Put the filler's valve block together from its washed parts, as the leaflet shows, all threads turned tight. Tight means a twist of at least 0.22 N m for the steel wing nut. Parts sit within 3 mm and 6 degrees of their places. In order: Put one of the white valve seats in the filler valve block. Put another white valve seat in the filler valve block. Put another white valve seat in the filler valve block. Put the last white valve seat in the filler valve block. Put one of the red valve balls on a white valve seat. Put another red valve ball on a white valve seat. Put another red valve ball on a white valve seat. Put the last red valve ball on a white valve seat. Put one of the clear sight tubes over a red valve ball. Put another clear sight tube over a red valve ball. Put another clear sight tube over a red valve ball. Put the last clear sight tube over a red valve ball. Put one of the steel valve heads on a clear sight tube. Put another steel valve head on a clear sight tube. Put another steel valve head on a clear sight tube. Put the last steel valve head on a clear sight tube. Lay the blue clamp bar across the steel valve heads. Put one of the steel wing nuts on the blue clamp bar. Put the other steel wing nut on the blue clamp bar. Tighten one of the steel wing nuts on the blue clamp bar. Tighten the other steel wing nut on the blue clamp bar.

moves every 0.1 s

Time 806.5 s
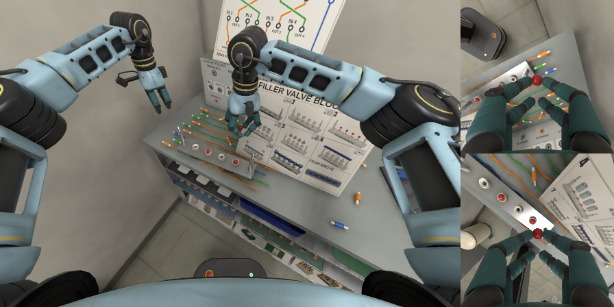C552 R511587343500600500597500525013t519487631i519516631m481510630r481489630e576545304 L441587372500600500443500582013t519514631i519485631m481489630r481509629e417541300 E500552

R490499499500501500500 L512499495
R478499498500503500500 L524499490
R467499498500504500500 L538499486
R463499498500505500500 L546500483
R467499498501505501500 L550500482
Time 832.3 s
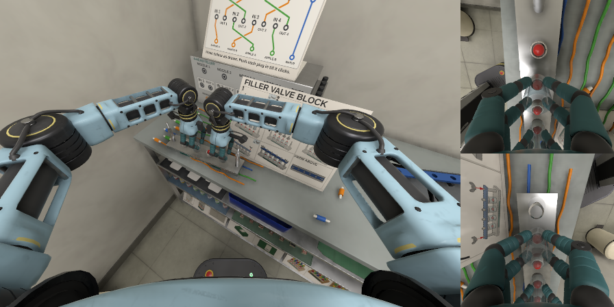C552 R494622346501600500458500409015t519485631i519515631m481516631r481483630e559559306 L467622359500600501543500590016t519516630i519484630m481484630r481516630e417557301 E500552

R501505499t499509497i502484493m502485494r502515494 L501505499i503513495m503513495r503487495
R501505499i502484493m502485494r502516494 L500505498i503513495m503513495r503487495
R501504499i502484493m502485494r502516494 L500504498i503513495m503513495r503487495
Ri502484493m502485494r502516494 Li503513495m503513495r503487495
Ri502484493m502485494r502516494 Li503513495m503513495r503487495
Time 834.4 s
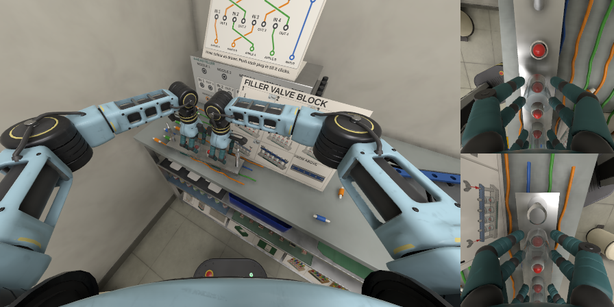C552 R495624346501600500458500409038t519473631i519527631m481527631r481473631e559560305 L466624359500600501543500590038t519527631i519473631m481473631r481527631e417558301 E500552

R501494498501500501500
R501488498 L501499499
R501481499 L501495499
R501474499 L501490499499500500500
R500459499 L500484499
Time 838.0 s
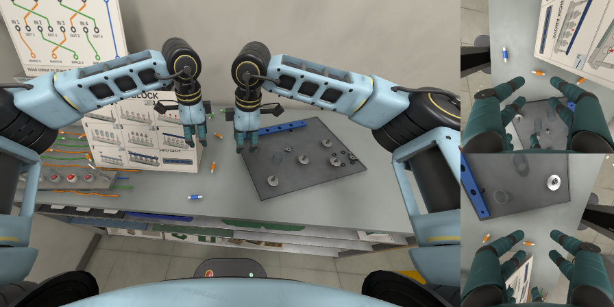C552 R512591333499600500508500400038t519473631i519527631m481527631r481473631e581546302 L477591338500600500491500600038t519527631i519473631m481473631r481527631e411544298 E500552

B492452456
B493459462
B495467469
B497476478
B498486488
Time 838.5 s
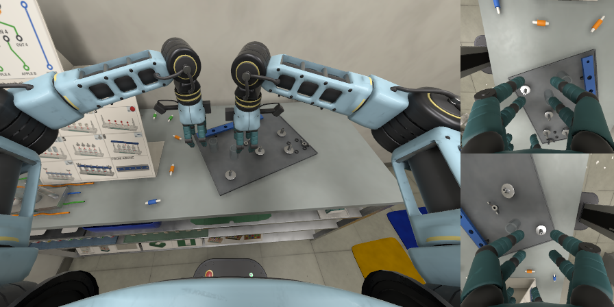C552 R511591333499600501508501400038t519473631i519527631m481527631r481473631e580546303 L476591338500600500491500600038t519527631i519473631m481473631r481527631e410544298 E500552

hold
hold
hold
hold
hold
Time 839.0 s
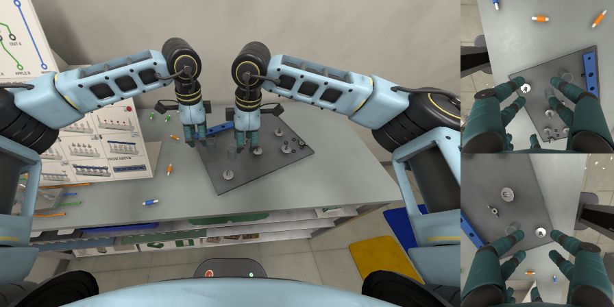C552 R512591333500600500508500400038t519473631i519527631m481527631r481473631e582546302 L477591338500600500491500600038t519527631i519473631m481473631r481527631e413544298 E500552

hold
hold
hold
R498500510 L501509509
R498499523 L503520519
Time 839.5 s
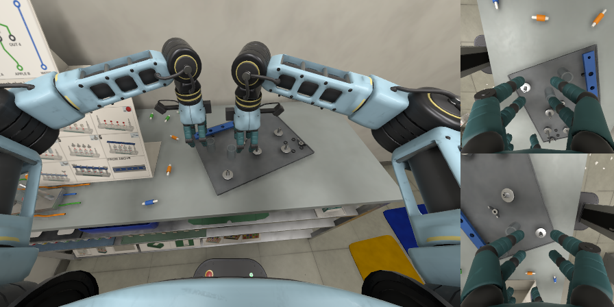C552 R512591334500600500508500400038t519473631i519527631m481527631r481473631e581546303 L477592339500600500491500600038t519527631i519473631m481473631r481527631e413544299 E500552

R497500535 L505532532
R497500540500499500500 L506540540
R497500535 L506543543
R497499526 L506541540
R499498514 L505533532
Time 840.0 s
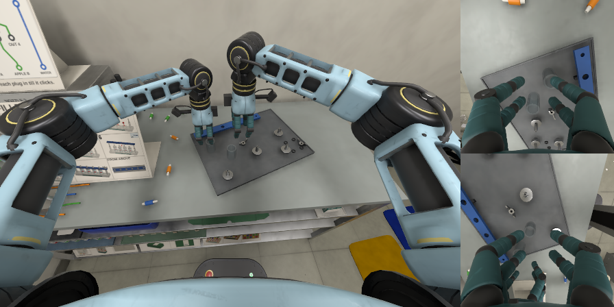C552 R510591349500600499509499400038t519473631i519527631m481527631r481473631e572546304 L480609356500600498491502600038t519527631i519473631m481473631r481527631e425552303 E500552

R500498505 L503523523
L502513512
R500499499 L501505505
hold
hold
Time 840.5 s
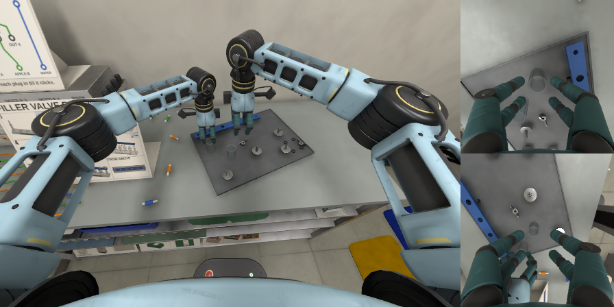C552 R510591351500600500509500400038t519473631i519527631m481527631r481473631e571546305 L480615363500600499491501600038t519527631i519473631m481473631r481527631e430555305 E500552

hold
hold
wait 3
L501513499
L501525499
L501531499
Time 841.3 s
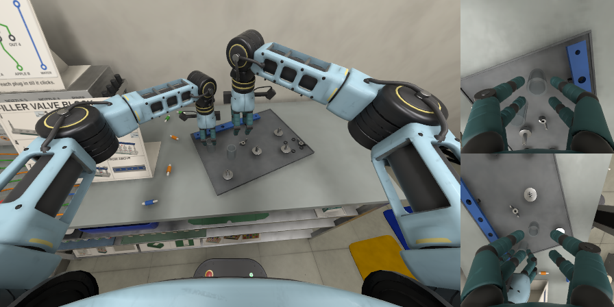C552 R510591351500600500509500400038t519473631i519527631m481527631r481473631e571546305 L481619363500600500491500600038t519527631i519473631m481473631r481527631e431556305 E500552

L501527498501499500500
L500518498
L500510498t500493500i500506500m500507500r500494500
Lt500487500i500512500m500513500r500488500
L500502499t500487500i500512500m500513500r500488500
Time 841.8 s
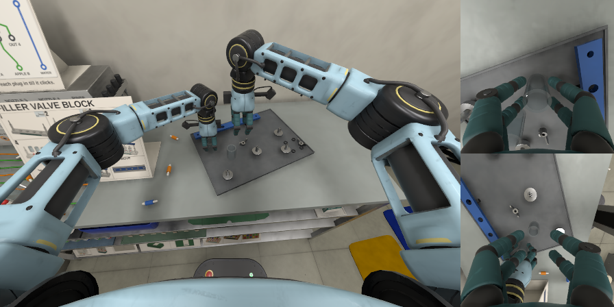C552 R510591351500600500509500400038t519473631i519527631m481527631r481473631e571546305 L481627363500600500490500600027t519521632i519478631m481478632r481522631e432560304 E500552

Lt500498499i500503499m500503499r500497499
Lt500496498i500506498m500507497r500494498
Lt500492496i500512495m500513494r500489495
Lt500492498i500510497m500512496r500490497
Li500509497m500510496r500491497
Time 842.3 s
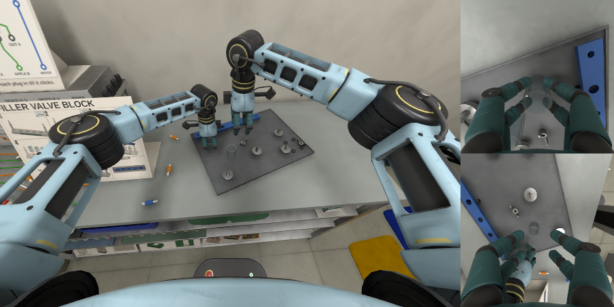C552 R510591351500600500509500400038t519473631i519527631m481527631r481473631e571546305 L481628363500600500490500600016t519516631i519483630m481484630r481517630e432560304 E500552

Lt499494498
hold
hold
R500514499 L500483499
R498530500 L500466499499500500500
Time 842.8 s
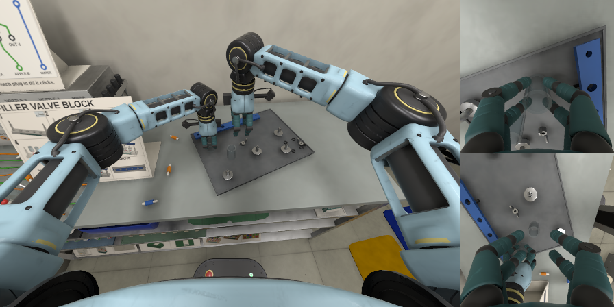C552 R510594351500600500509500400038t519473631i519527631m481527631r481473631e571546305 L481625363500600500490500600016t519516631i519483630m481484630r481517630e432560304 E500552

R493547501 L499446499
R488553503 L495436498t500493497i500511496m500512496r500490496
R485548503 L483432498t500492497i500512495m500513495r500488496
R486537503 L473437497t500491497i500514495m500515495r500487495
R488521502 L473451496m500515494
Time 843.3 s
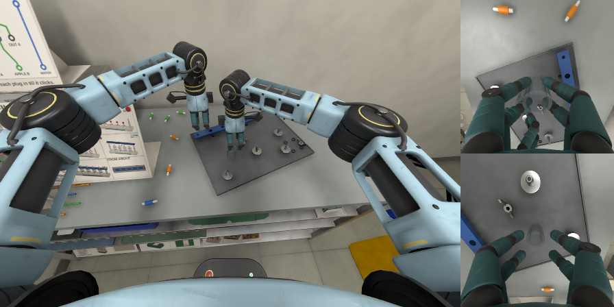C552 R505613353500600499509499400038t519473631i519527631m481527631r481473631e565556305 L476600363500600500490500599016t519516630i519484630m481484630r481516630e426548304 E500552

R491509501 L481466495
R495502500 L490481497
hold
L500497499t499495498i500508497m500509497r500492497
hold
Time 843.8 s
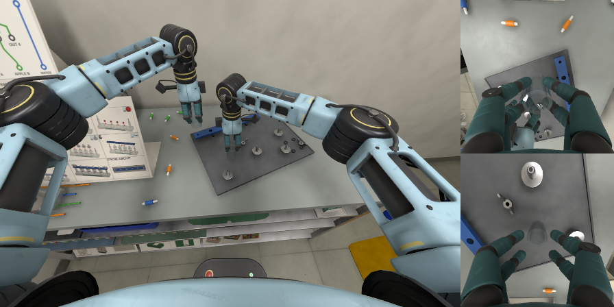C552 R503615353500600500509500400038t519473631i519527631m481527631r481473631e563557306 L471591362500600500490500600016t519516630i519484630m481484631r481517630e423544302 E500552

hold
Lt500494498
hold
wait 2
R501512499
R501524499
